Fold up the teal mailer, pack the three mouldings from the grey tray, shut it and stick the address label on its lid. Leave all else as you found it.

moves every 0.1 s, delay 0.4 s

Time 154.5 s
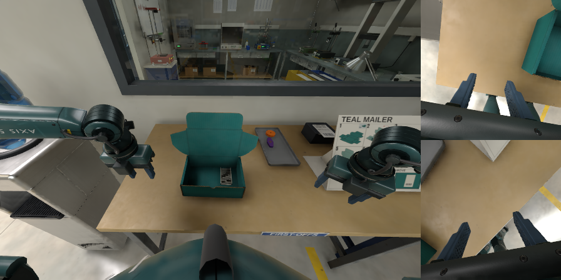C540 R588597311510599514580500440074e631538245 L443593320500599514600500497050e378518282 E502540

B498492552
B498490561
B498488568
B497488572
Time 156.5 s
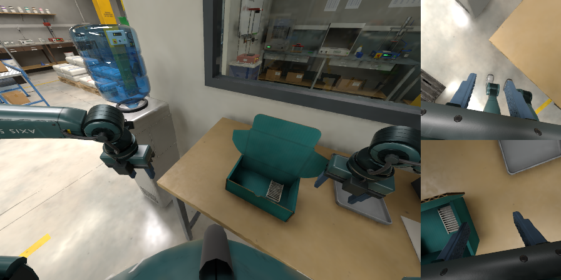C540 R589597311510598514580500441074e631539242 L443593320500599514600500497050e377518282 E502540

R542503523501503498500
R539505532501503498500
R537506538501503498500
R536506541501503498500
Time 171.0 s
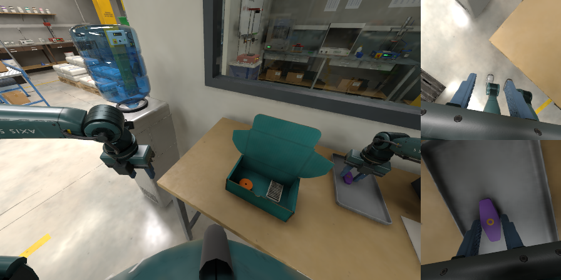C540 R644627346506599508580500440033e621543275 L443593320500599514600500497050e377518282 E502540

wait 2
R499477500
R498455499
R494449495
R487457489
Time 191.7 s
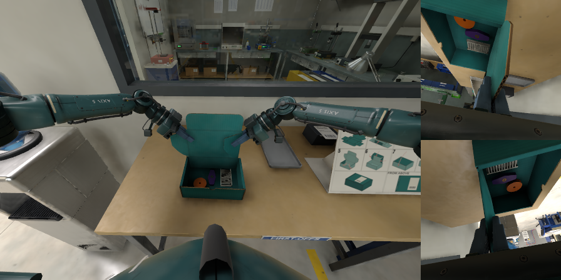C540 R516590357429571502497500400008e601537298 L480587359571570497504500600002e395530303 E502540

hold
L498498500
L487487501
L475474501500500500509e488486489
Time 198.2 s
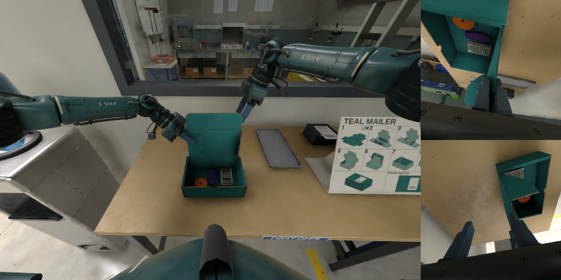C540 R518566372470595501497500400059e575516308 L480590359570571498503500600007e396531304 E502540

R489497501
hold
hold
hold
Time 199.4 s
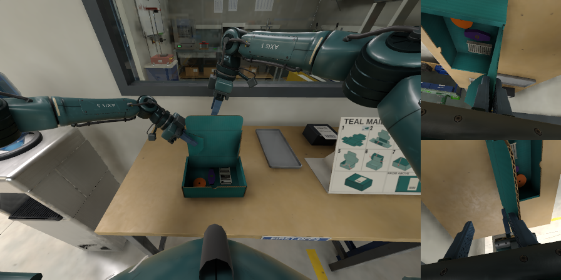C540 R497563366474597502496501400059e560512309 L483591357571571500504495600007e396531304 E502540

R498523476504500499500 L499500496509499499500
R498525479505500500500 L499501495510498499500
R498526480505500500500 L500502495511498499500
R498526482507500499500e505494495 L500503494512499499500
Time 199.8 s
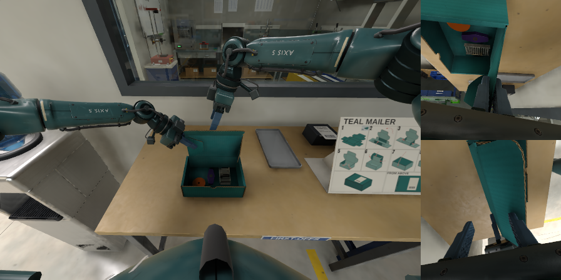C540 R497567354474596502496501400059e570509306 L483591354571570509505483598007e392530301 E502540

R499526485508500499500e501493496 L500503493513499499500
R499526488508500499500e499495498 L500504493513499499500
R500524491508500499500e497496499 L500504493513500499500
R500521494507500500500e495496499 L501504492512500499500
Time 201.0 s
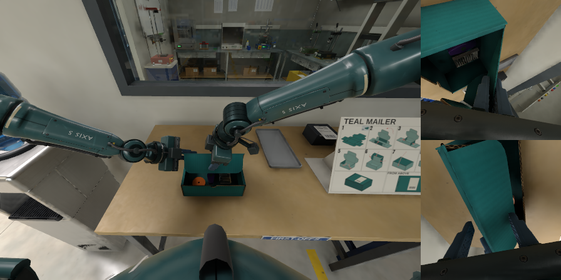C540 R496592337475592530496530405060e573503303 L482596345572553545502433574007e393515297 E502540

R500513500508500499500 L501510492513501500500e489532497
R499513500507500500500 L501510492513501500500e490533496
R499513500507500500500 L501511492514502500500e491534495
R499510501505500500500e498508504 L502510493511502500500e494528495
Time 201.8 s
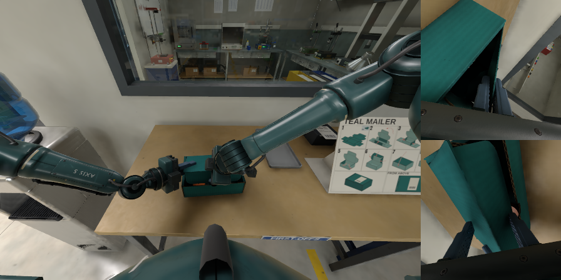C540 R496605335476585548497548413060e569511307 L482602340572528563501408540007e386537296 E502540

L501502497499502500513
L500502497e495505495
L499501497e494508493
L498499497e493507492
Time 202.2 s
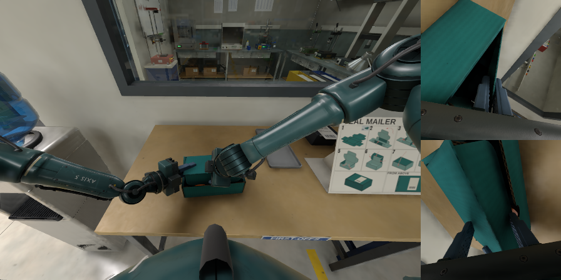C540 R496606335476584548498549413060e569513308 L482603340572526564501407537007e385541295 E502540

L491497493500500500497e484506483
L481497487e476507472
L476496484e473504466
L476495484e475505463
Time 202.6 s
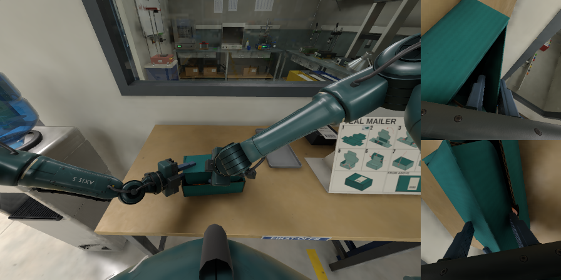C540 R496605335476584548497549413060e569513308 L482603339573526563501407537020e384542294 E502540

L476495484e475506458
L475494483e477506454
L470492480499500500503e478500447
L469492478
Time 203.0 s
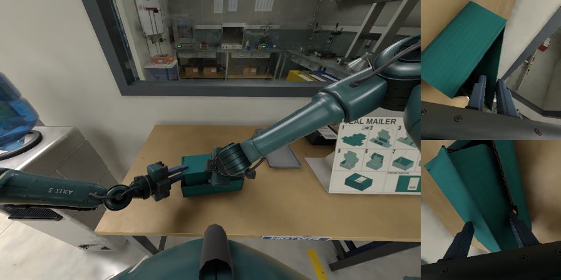C540 R496605335476584549497550413061e569513308 L474602334573526563501407537018e375545284 E502540

L481495486
L494499495
hold
hold
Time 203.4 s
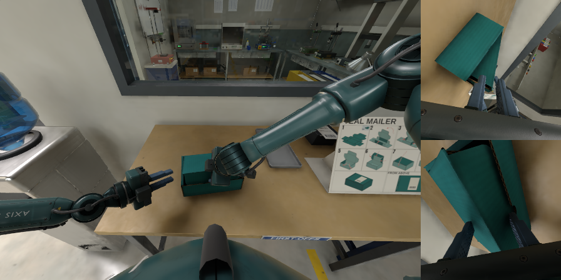C540 R496605335476584549497550413061e569513308 L462598326573527563501407538021e365546264 E502540

hold
hold
R499501498499500500503
R498501496498500500504
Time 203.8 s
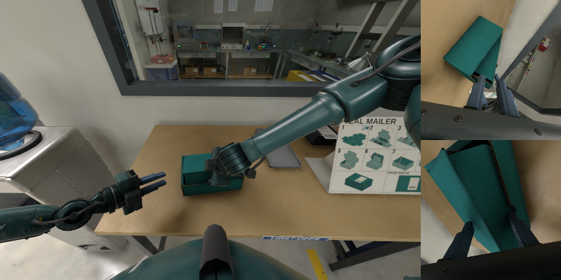C540 R496605335476584549497550413061e569513308 L459597323573527563501407538021e363545255 E502540

R498502495495500500500
R498504494491500500500
R499506493487500501500e504502500
R499507492484500501500e509508501
R500508493482500501500e508511502
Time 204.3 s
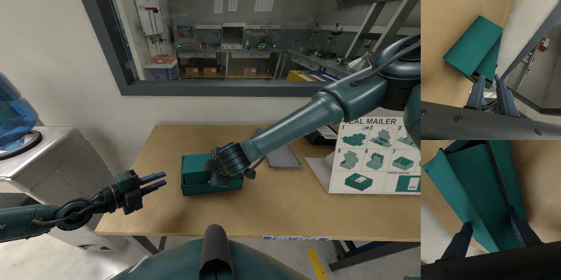C540 R496605334476585547497548412065e569512308 L459597323573527563501407538021e363545255 E502540

R499509494482500501500
R499510496485500501500
R499509497488500501500
R500506498493500501500
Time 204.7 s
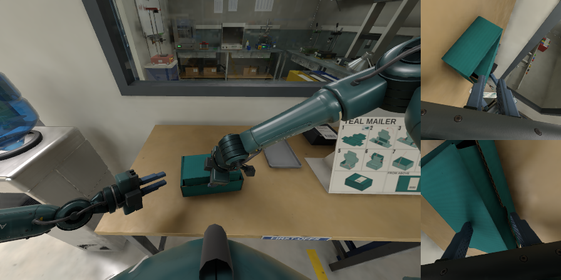C540 R495607332476592530497530405065e570513308 L459597323573527563501407538021e363545255 E502540

hold
hold
R500484500 L489495519501500501500
R502468500500500500461 L479491539502500501504
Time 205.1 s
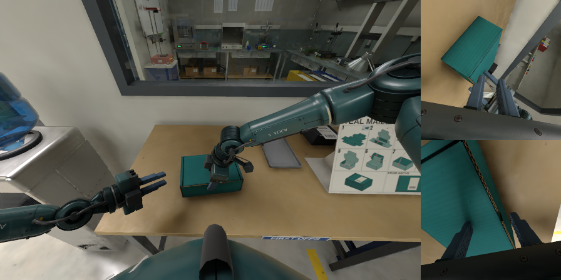C540 R495611330474596510497510401065e572519309 L459597323573527563501407538021e363545255 E502540

R510466498500499501500 L474489547502499502500
R521474494499498502500 L474490546501499502503
R534481491498497504500 L474489546501499501500
R544487488497496505500e552500473 L475489546502499501500
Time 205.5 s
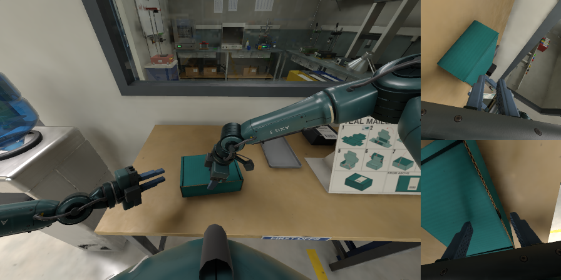C540 R495607330474596510497509400065e573519309 L456596329573526563502407537021e363545255 E502540

R548491486497496505500 L476488545502500501500
R549490486497496505500 L475488545502500501505
R548491486497496505500 L475489544
R549490486498496505500 L475490545502499501500
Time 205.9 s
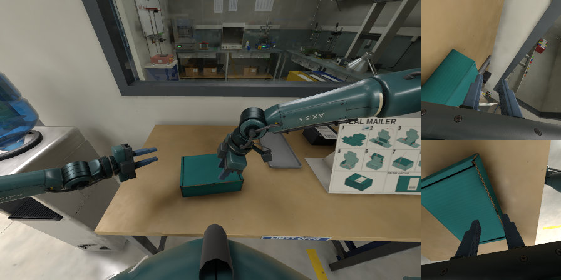C540 R506596327470595507500507400032e586515303 L445592348572526564504406534028e364542260 E502540

R549490486498496505500 L476489545
R549490486497495505500e534518452 L478490542502499501500
R548491487497495505500e526517455 L487493526
R546492488497496505500e521517457 L495499509500500501503
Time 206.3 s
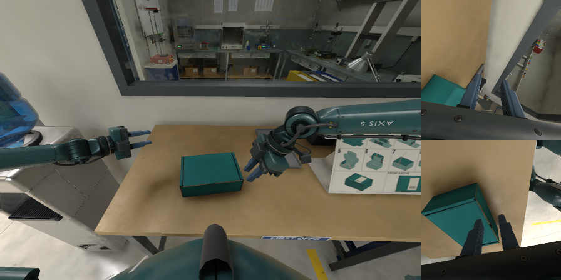C540 R527592321462593501505504400026e609519287 L435588368572526564506406532033e369535272 E502540

R529494492498498503500e511510474 L499500500
R511498497499499501500
hold
hold
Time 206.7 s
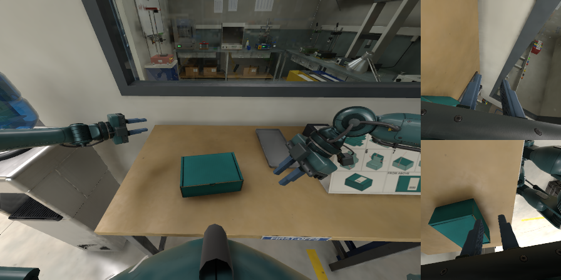C540 R548588315455589496511501401026e624527266 L427585382572526565507405531033e375532282 E502540

hold
R500500500
hold
hold
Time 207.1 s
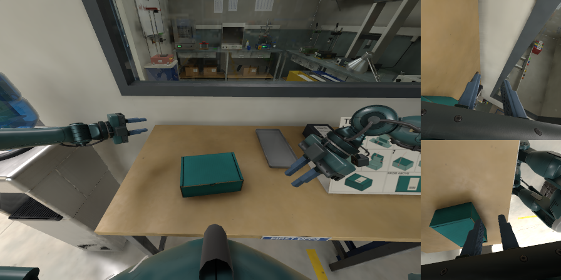C540 R554587314453588494513500401026e627530259 L427585382572527565507405531036e375532283 E502540

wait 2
B500497496
B500491489
B500484481
B500478474
B501473467
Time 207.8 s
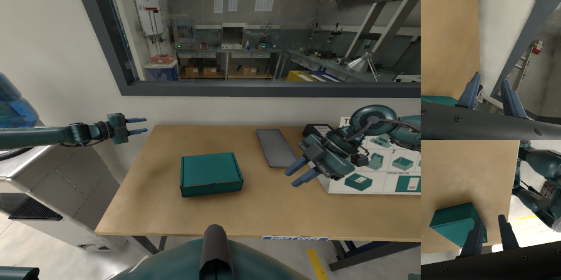C540 R553587314453588494513500401026e627529260 L427585382572526565507405531036e375532283 E502540

B501470463
B500467460
B500465459
B500465458
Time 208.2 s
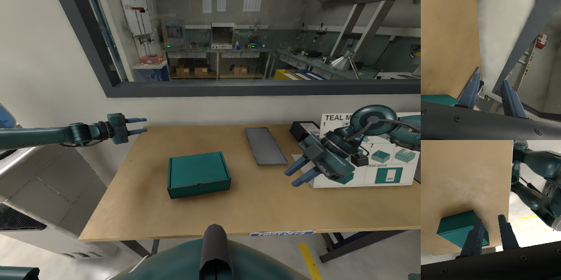C540 R553587314453588494513500401026e627529260 L427585382572526565507405531036e375532283 E502540

B500467459
B500470462
B500473467
B500477472
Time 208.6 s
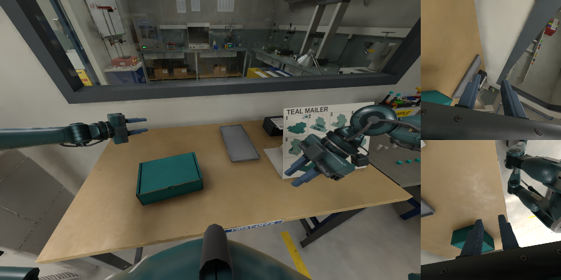C540 R553587314453588494513500401026e624530262 L427585382572526565507405531036e372532281 E502540

B500483479
B500490487
B500495494
B503495493
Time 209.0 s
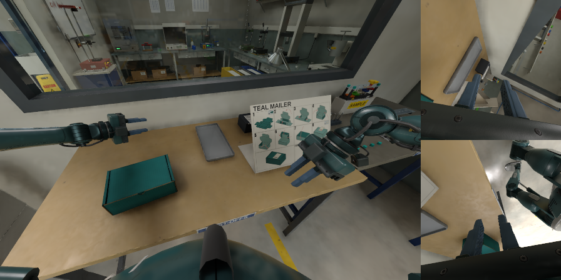C540 R553587314453588494513500401026e625529261 L427585382571527565507405531036e373532282 E502540

B509490484
B515482471
L503500501500500500500 B520475460
L502500501 B523470452
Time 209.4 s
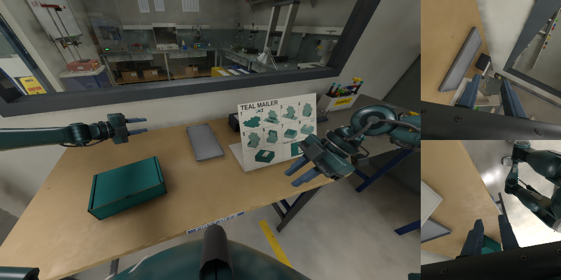C540 R553587314453588494513500401026e627530260 L427585382571527565507405531036e375532283 E502540

B526466448
B526465447
B525467448
B522471453
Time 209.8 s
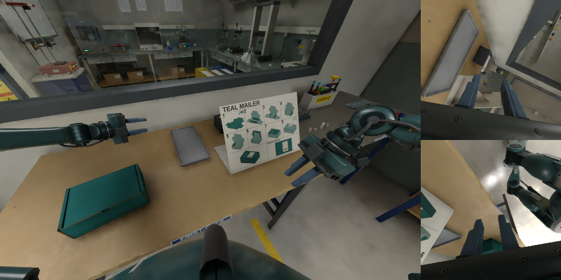C540 R554587314453588494513500401026e625529261 L427585382572526565507405531036e372532279 E502540

B519476461
B514482471
L499500499 B509489482
hold
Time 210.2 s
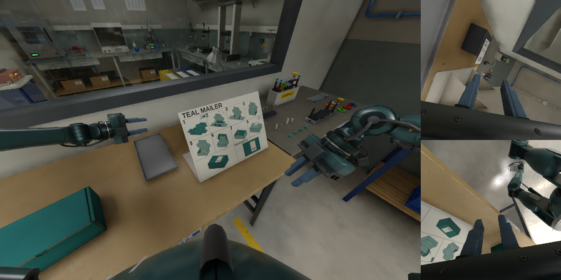C540 R553587314453588494513500401026e624529260 L427585382572526565507405531036e372532279 E502540

hold
hold
hold
hold
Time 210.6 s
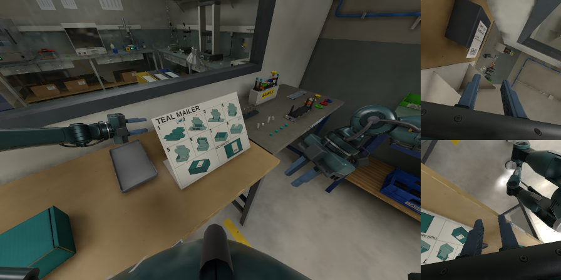C540 R553587314453588494513500401026e626529259 L427585382571526565507405531036e374532282 E502540

hold
hold
L511515506
L523530513
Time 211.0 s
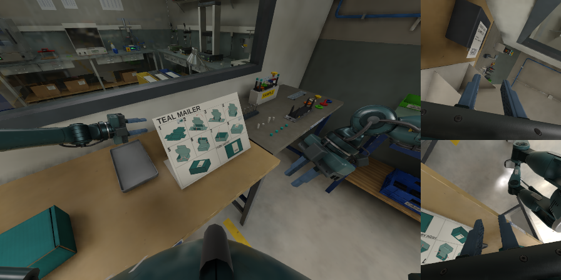C540 R553587314453588494513500401026e627529259 L427585382572526565507405531036e375532283 E502540

L528538515501500499500
L527536515
L524531515
L524525516
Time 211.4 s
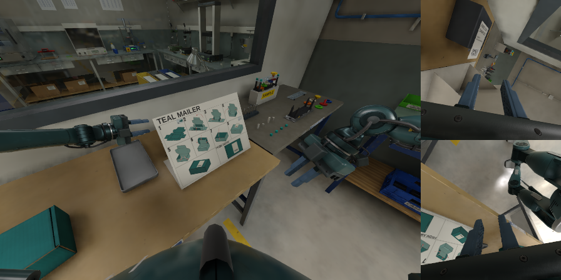C540 R553587314453588494513500401026e627529260 L430589383572526565507405531036e376533285 E502540

L522521518500500500500
L519517517
L512510510
hold
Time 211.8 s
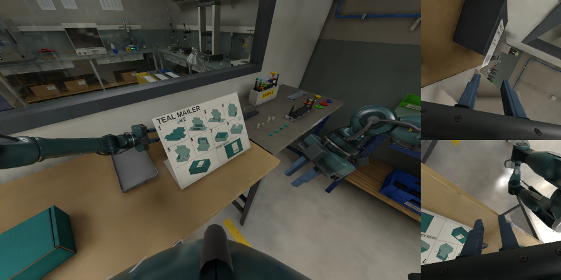C540 R553587314453588494513500401026e627529260 L442603390572525565506405529036e385545295 E502540

hold
hold
L504501504
L509503508
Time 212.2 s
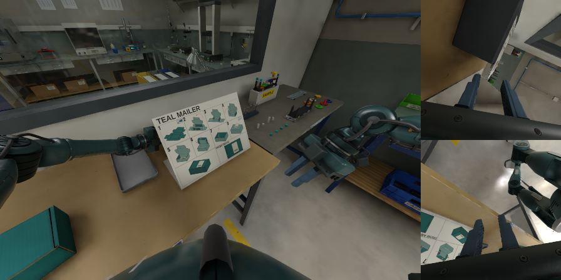C540 R553587314453588494513500401026e627529259 L448609396572524565506405529036e393551301 E502540

L512504509
L510503509
L508502508
L507502507
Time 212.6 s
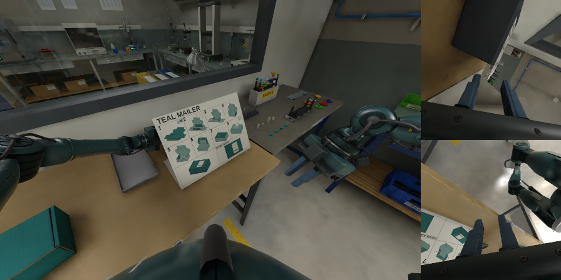C540 R553587314453588494513500401026e627529260 L450609397572525565506405529036e394552302 E502540

L504502504
hold
hold
L500500500500500500464
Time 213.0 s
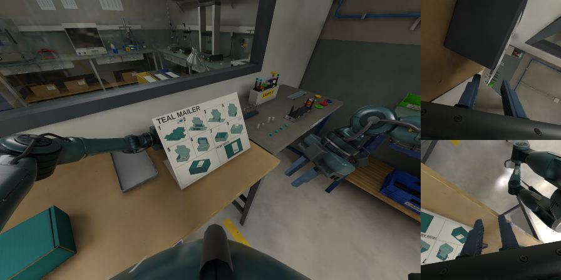C540 R553587314453588494513500401026e627529260 L454611400572525565506405530036e399554305 E502540

L500500500
hold
hold
hold
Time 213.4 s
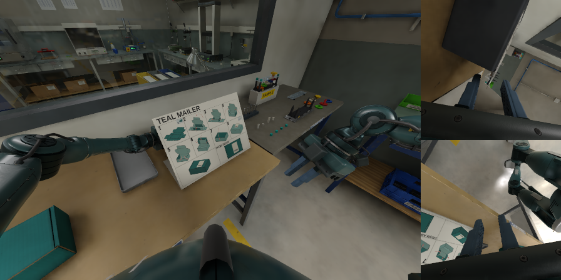C540 R553587314453588494513500401026e627529260 L454611401572525565506405530035e401554305 E502540

hold
hold
hold
hold
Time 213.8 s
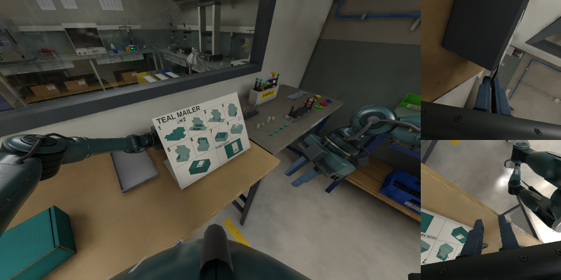C540 R553587314453588494513500401026e627529260 L455611401572524565506405529003e401554306 E502540

hold
hold
hold
L499498500498499494500
L497488500498498489500
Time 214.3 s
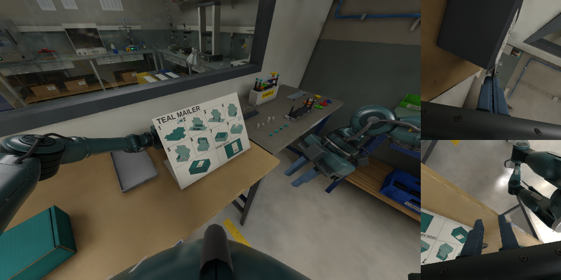C540 R553587314453588494513500401026e627530260 L454610402572523565506404528000e401554306 E502540

L494478500497497487500
L489471500496497487500
L484472500495497488500
L481473500495498489500
L479474498496498491500
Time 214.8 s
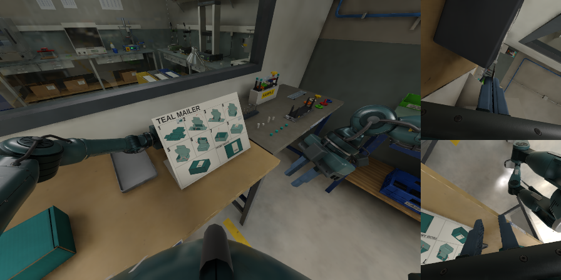C540 R553587314453588494513500401026e627529259 L454606401573516566495405529000e400555304 E502540

L476475495496498492500
L473478487497499495500
L471483478498500497500
L469488471
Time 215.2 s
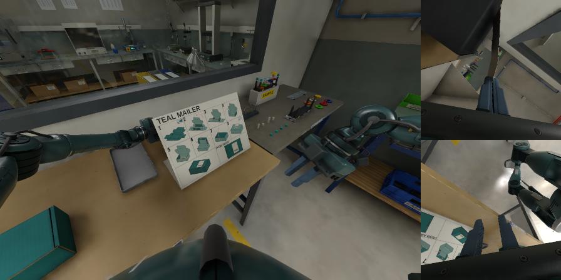C540 R553587314453588494513500401026e627529259 L447594401573509568478409536000e394550302 E502540

L469490466
L469491464
L468491464
L471492464
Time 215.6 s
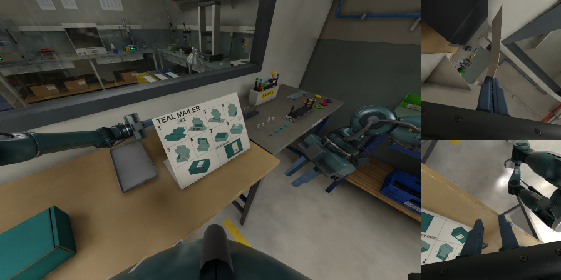C540 R553587314453588494513500401026e627529259 L433585392572507569471413539000e381542291 E502540

L476492463
L486494462
L497495461
L509496459
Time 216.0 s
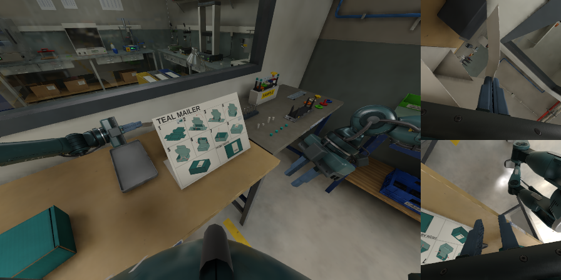C540 R553587314453588494513500401026e627529259 L421582379572507569471413539000e372539279 E502540

L517497459
L522498459
L524498458
Re499500500 L524498457e498504464
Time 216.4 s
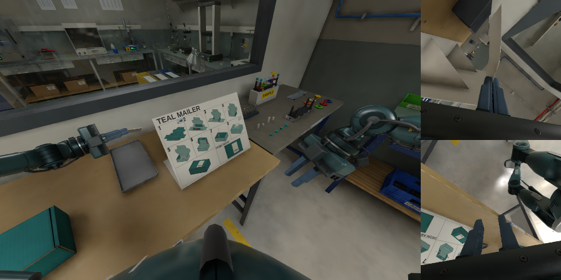C540 R553587314453588494513500401026e627529259 L417579362572507569471413539000e365539262 E502540

L524498457e498500467
L524499458499501501500e500496471
L523499461
L514499476
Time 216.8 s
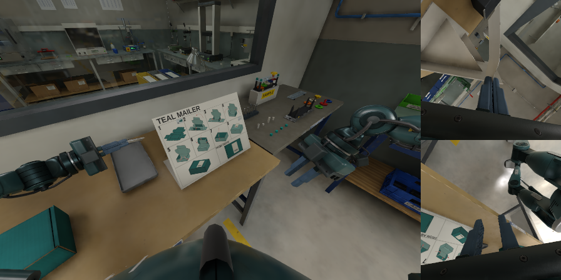C540 R553587314453588494513500401026e627530259 L426578344572506569471412539000e361542244 E502540

L505500492
hold
hold
L500500500 B499501501
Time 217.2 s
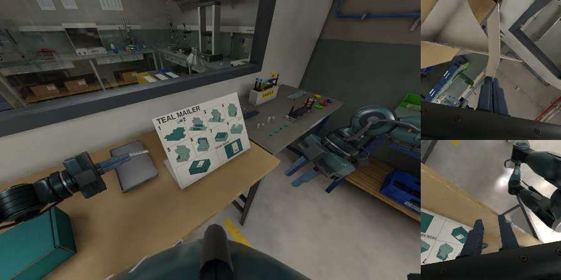C540 R553587314453588494513500401026e627530260 L436577326572507569471413539000e362541231 E502540

B497504504
B492509511
B486515520
B481521528
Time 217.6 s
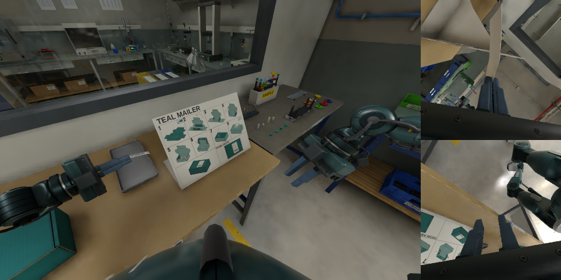C540 R553587314453588494513500401026e627530259 L437577326573507569471413539000e362541229 E502540

B476526534
B473530538
B471532541
B469533543
